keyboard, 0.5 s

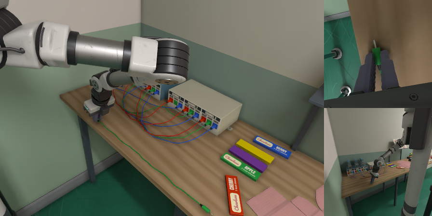R -234 614 769, -25 94 25, 70 -1 72, 10. Base. Camera 631, 4 58 82, 100 -6 0

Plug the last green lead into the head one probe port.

> d3 r35 w15 e4 x10
